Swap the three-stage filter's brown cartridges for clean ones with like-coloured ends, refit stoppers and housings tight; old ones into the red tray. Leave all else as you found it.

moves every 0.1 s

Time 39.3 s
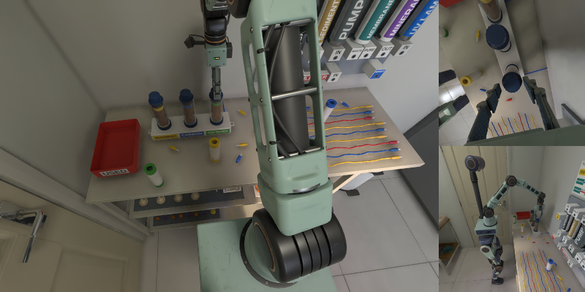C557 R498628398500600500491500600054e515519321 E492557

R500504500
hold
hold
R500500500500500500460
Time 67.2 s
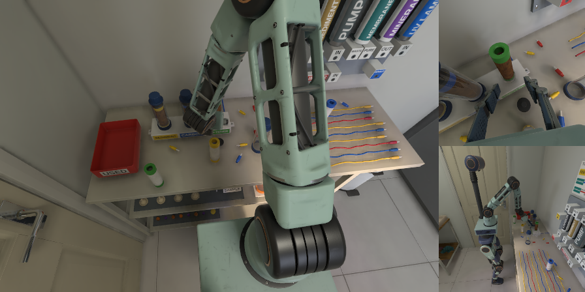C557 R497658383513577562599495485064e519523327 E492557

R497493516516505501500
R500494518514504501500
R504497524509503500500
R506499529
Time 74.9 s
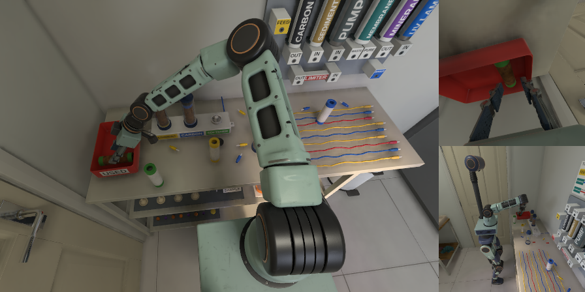C557 R402663348437577490518501402047e520560349 E492557

R521474486507492489500
R525479482508491487500
R525481482507491486500
R525481481507490486500
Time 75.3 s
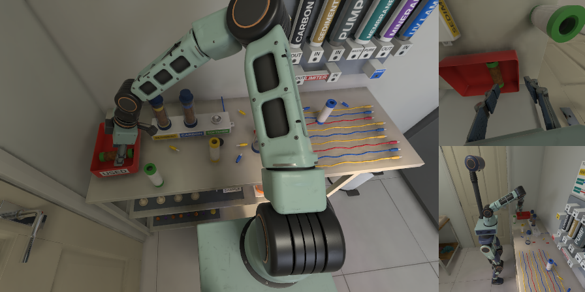C557 R412652342452587493530508405065e519542341 E492557

R527482481506489486500
R528484482505489486500
R529485482505489486500e501483487
R530489483504490486500
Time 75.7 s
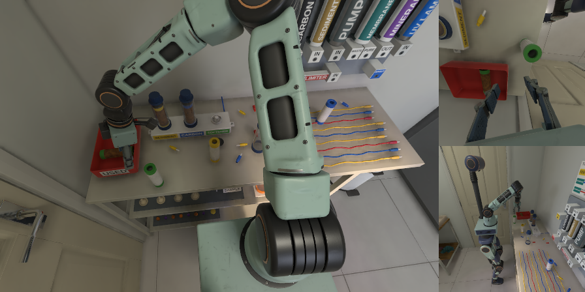C557 R424644334472596496546510412065e519532334 E492557

R532493484504490486500
R533499486503489486500
R533507490503489486500
R526510494502491489500
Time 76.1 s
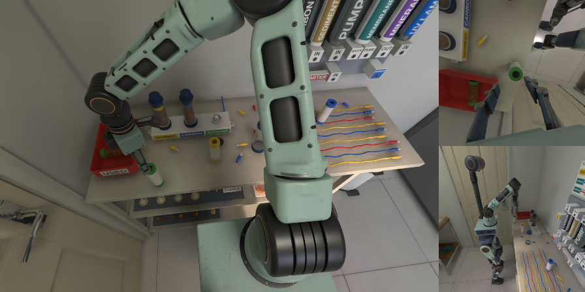C557 R438642328492600499560504420065e518527330 E492557

R512505498500496494500
hold
hold
hold
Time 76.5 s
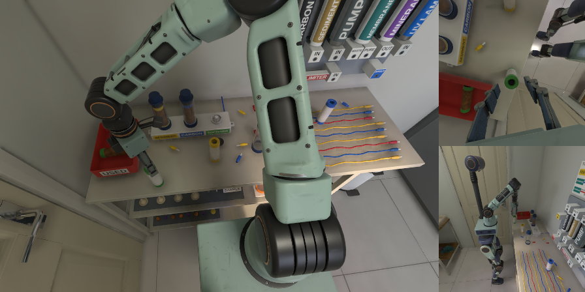C557 R443644327500600500565500424065e517527330 E492557

R499517500
R498532500500500500487e487516511
R498528500e489515510
R499514500e494507505
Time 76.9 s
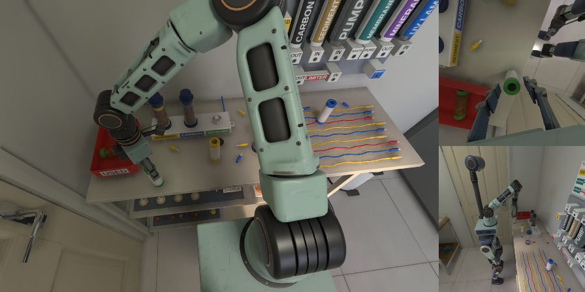C557 R443654327500600500565499424056e514532333 E492557

R500505499e498502501
hold
hold
R500499500500500500460
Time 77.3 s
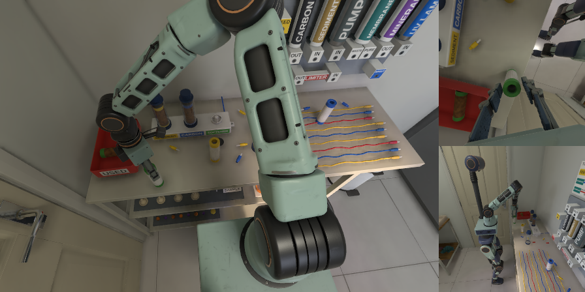C557 R442655327500600500565500424052e513533334 E492557

R500500500500500500460
R500500500500500500460
R500500500500500500460
hold
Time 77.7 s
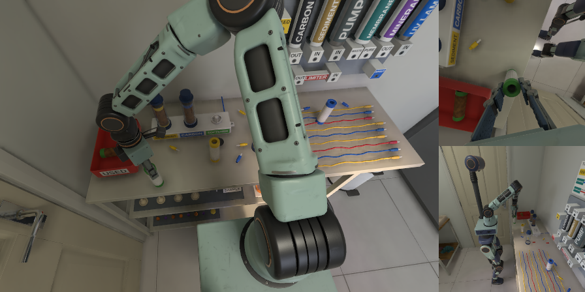C557 R442655327500600500565500424037e513533334 E492557

hold
hold
hold
R506487510500496500500
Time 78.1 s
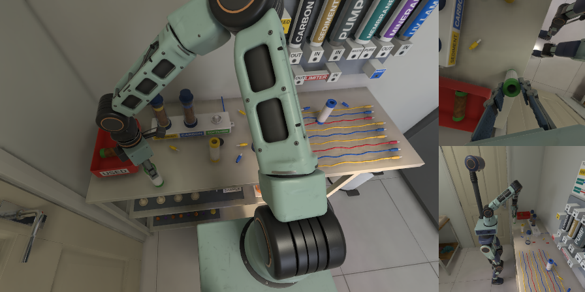C557 R443654327500600500565500424037e513533334 E492557

R513476520500492500500
R521479530500489500500
R527487537500486500500
R529490540500484500500e536505508
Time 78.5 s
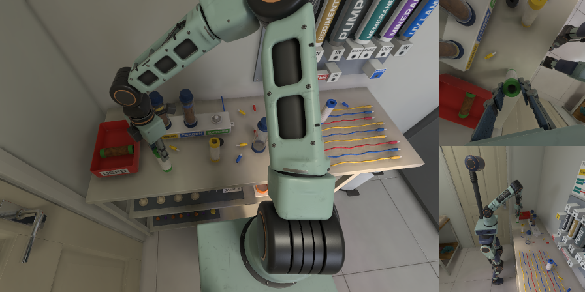C557 R452646341500600500578500438037e525530334 E492557

R530490540500484500500e535506506
R530489539500485500500e533505503
R531488538501485500500e531505501
R531487537501484500500
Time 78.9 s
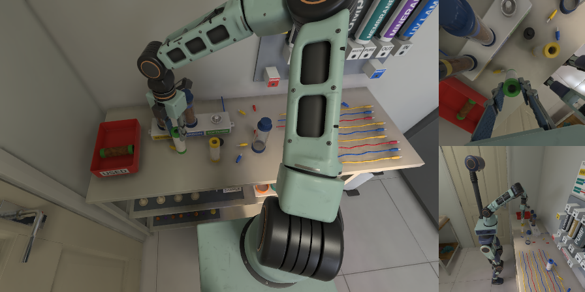C557 R466641358500600500590500457037e540533336 E492557

R531487536500484500500
R531487537500484500500
R532488537501485500500
R532489537501485499500
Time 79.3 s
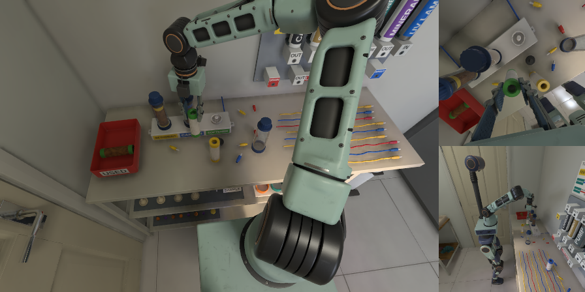C557 R478636372499600500597501477037e552536335 E492557

R532491537500484499500
R532493539500484500500e518516505
R531497538501485500500e516517506
R528502537501485500500
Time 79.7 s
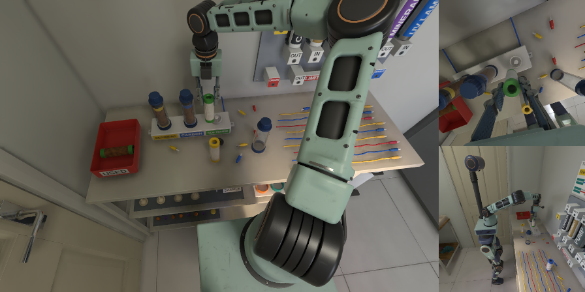C557 R493633391500600500600500503037e560542337 E492557

R524507532501487500500
R514506519501492499500
R504502506
R499499500
